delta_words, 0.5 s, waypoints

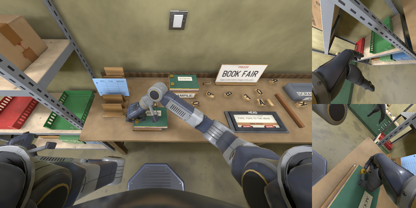R -102 572 272, 0 100 0, -99 0 -16, 8, tips 18 31 107, 17 63 109, 6 45 69, -10 42 62, -22 40 56. L -542 543 124, -34 94 -6, 51 13 -85, 96, tips 15 12 123, 21 -106 124, 4 -106 125, -13 -107 122, -28 -104 102. Base. Head 0 56. Camera 628, 0 83 56, 100 0 0

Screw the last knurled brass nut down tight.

R right 1 near 1 tipaway 0 open 2t487499499i512500499m500500499l500500500 L up 1 cw 1 B500500500
